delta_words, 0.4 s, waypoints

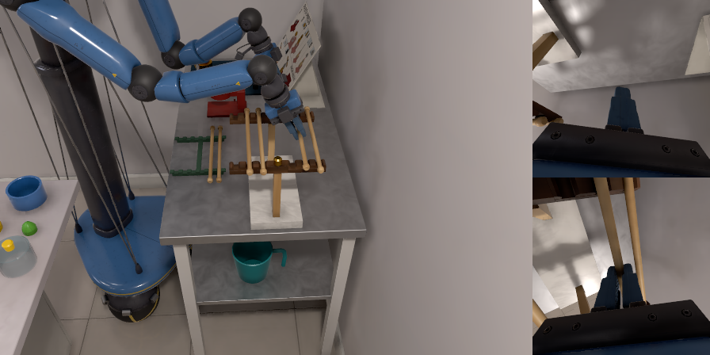R 101 754 1031, 47 88 3, 88 -47 5, 11. L 51 773 1339, 43 89 -16, 36 0 93, 0. Base. Camera 989, 1 67 74, 100 -1 0

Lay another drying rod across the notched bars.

R right 4 down 12 tipaway 0 close 11 L left 1 B500500500
